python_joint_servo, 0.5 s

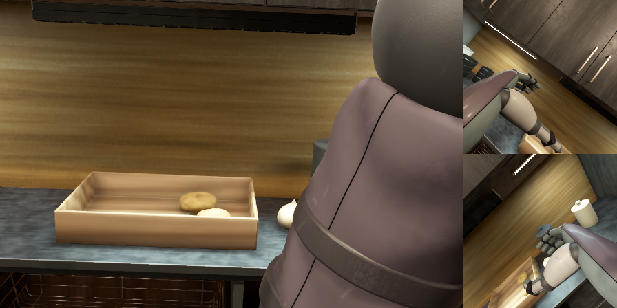R joints 41 -15 2 111 76 47 -22, 504 -376 255, 62 75 -23, 77 -64 -3, 72, tips 15 -1 140, 21 85 141, 4 86 141, -12 86 136, -27 88 121. L joints -36 -63 -15 147 69 -19 -32, 379 219 312, 75 -65 -3, -62 -70 -34, 114, tips 15 24 137, 21 -109 141, 4 -109 141, -13 -110 136, -28 -111 118. Torso joints 534. Camera -189 -162 433, 96 -3 -28, -1 -100 4
right.servo_j([0.715, -0.256, 0.035, 1.942, 1.327, 0.823, -0.382])
right.gripper.move(0.072)
right.move_thumb(0.015, -0.001, 0.140)
right.move_index(0.021, 0.085, 0.141)
right.move_middle(0.004, 0.086, 0.141)
right.move_ring(-0.012, 0.086, 0.136)
right.move_little(-0.027, 0.088, 0.121)
left.servo_j([-0.631, -1.098, -0.255, 2.561, 1.201, -0.333, -0.551])
left.gripper.move(0.114)
left.move_thumb(0.015, 0.024, 0.137)
left.move_index(0.021, -0.109, 0.141)
left.move_middle(0.004, -0.109, 0.141)
left.move_ring(-0.013, -0.110, 0.136)
left.move_little(-0.028, -0.111, 0.118)
torso.move(0.534)

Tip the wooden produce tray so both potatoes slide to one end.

right.servo_j([0.936, -0.304, 0.635, 2.006, 0.767, 0.298, 0.291])
right.gripper.move(0.042)
right.move_thumb(0.015, 0.013, 0.140)
right.move_index(0.021, 0.070, 0.141)
right.move_middle(0.004, 0.069, 0.141)
right.move_ring(-0.012, 0.071, 0.136)
right.move_little(-0.027, 0.072, 0.121)
left.servo_j([-0.630, -1.098, -0.256, 2.561, 1.201, -0.332, -0.552])
